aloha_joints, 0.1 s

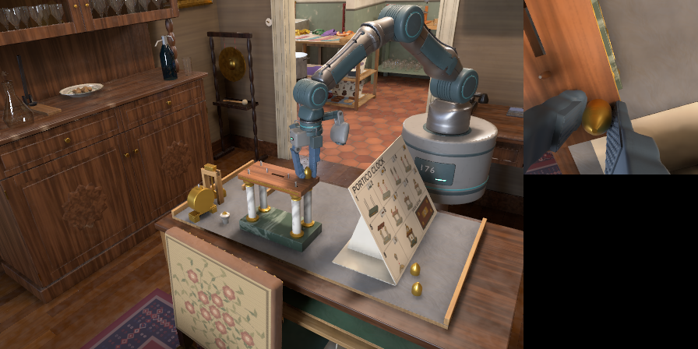R joints 22 47 72 0 61 -78, 657 -252 235, 0 0 -100, -83 56 0, 25. Torso joints 299. Base. Camera 1617 285 796, -71 -54 -45, -58 81 -6
[0.382, 0.823, 1.248, -0.002, 1.070, -1.362, 0.27, 0.299, 0.000, 0.000, 0.000]

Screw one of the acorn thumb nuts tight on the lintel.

[0.374, 0.827, 1.239, -0.003, 1.069, -0.847, 0.14, 0.299, 0.000, 0.000, 0.000]
